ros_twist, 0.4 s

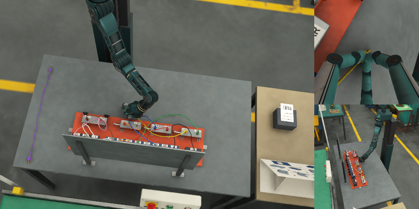R 381 154 24, -25 -63 -73, -94 -3 34, 1, tips 0 -11 151, 2 1 147, -12 7 152. Base. Camera 1126 323 1927, -39 1 -92, -13 99 6

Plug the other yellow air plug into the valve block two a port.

twist: {linear: {x: 0.001, y: 0.016, z: 0.035}, angular: {x: 0.00, y: 0.00, z: 0.00}}
gripper: {position: 0.000}
thumb: {thumb_x: 0.000, thumb_y: -0.005, thumb_z: 0.005}
index: {index_x: 0.009, index_y: 0.003, index_z: 0.006}
middle: {middle_x: -0.008, middle_y: 0.005, middle_z: 0.005}
cmd_vel: {linear: {x: 0.000, y: 0.000}, angular: {z: 0.000}}
